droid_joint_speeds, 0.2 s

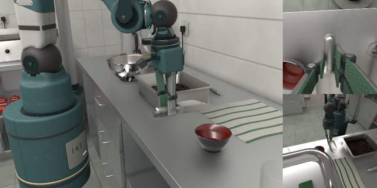R joints -8 2 144 2 87 -33, 486 75 106, 5 5 -100, -66 75 0, 19. Torso joints 163. Camera 735 -715 460, -38 86 -34, 92 40 -4

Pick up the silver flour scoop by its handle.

[0.00, -0.31, -0.44, 0.00, 0.00, 0.00, 1.00, 0.000]
